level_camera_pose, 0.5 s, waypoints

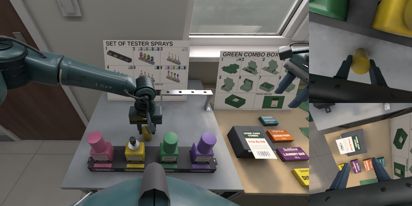R 412 280 312, 0 100 -1, 0 1 100, 54. L -29 456 306, 0 100 0, -100 0 0, 40. Base. Head 0 45. Camera 504, 0 70 71, 100 0 0
R603570328500600499500501600054 L493614326500600500400500500040 B500500500 E500500

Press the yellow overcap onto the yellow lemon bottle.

L490579320501600500400501501036
